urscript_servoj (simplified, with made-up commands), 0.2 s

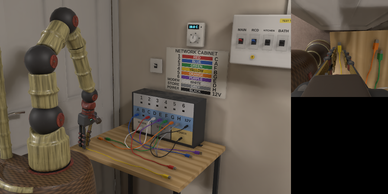R joints -16 -2 44 115 26 23 -94, 399 151 32, 1 17 -98, 100 -7 -1, 23. Torso joints 173. Camera -710 -880 678, 83 49 -25, 51 -86 1
servoj([-0.2715, -0.0358, 0.7598, 1.9990, 0.4470, 0.3969, -1.6373])
rq_move(211)
set_torso([0.173])

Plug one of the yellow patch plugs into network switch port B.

servoj([-0.2690, -0.0307, 0.7819, 1.9894, 0.4692, 0.3790, -1.6648])
